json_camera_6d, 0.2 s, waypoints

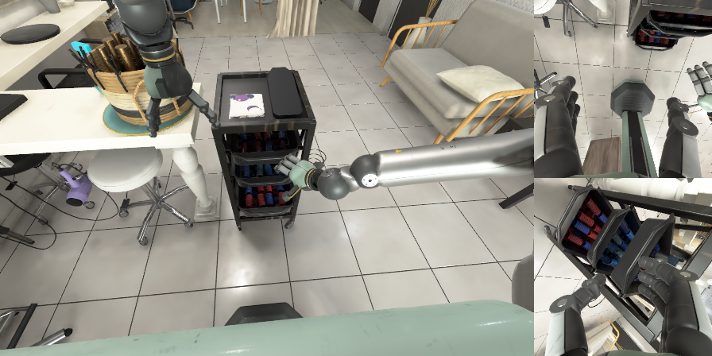R 73 -18 713, -37 -14 92, -62 -70 -35, 47, tips 0 -35 145, 23 30 146, 0 30 146, -23 30 146. L -202 -133 519, 0 62 79, 100 -7 5, 126, tips 0 76 145, 23 -74 147, 0 -74 147, -23 -74 147. Camera 1321, 0 -61 -79
{"right": {"position": [0.073, -0.018, 0.713], "rotation": [-0.688, 0.705, -0.171, -0.625, -0.696, -0.354], "gripper": 0.047, "thumb": [0.000, -0.035, 0.145], "index": [0.023, 0.030, 0.146], "middle": [0.000, 0.030, 0.146], "ring": [-0.023, 0.030, 0.146]}, "left": {"position": [-0.202, -0.133, 0.519], "rotation": [-0.086, -0.785, 0.613, 0.996, -0.067, 0.054], "gripper": 0.126, "thumb": [0.000, 0.076, 0.145], "index": [0.023, -0.074, 0.147], "middle": [0.000, -0.074, 0.147], "ring": [-0.023, -0.074, 0.147]}}

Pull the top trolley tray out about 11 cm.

{"right": {"position": [0.053, -0.008, 0.724], "rotation": [-0.775, 0.619, -0.127, -0.521, -0.740, -0.426], "gripper": 0.051, "thumb": [0.000, -0.037, 0.145], "index": [0.023, 0.034, 0.146], "middle": [0.000, 0.034, 0.146], "ring": [-0.023, 0.034, 0.146]}, "left": {"position": [-0.202, -0.133, 0.519], "rotation": [-0.086, -0.786, 0.613, 0.996, -0.068, 0.053], "gripper": 0.126, "thumb": [0.000, 0.076, 0.145], "index": [0.023, -0.074, 0.147], "middle": [0.000, -0.074, 0.147], "ring": [-0.023, -0.074, 0.147]}}
